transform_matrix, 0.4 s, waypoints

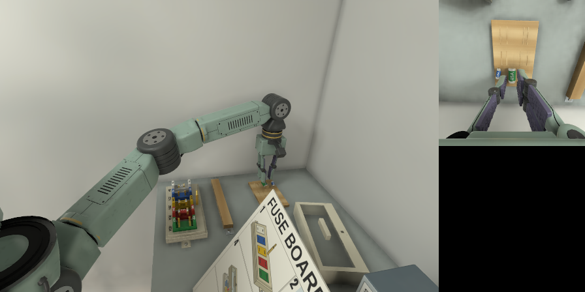R 873 117 60, 0 0 -100, -92 38 0, 20. Base. Camera 336 -334 524, 53 71 -46, 81 -59 2
matrix: -0.382 -0.924 -0.004 0.873 -0.924 0.382 0.001 0.117 0.001 0.004 -1.000 0.060; gripper: 0.020
base: 0.000 0.000 0.000

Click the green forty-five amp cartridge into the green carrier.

matrix: -0.389 -0.921 -0.001 0.872 -0.921 0.389 0.000 0.118 0.000 0.001 -1.000 0.034
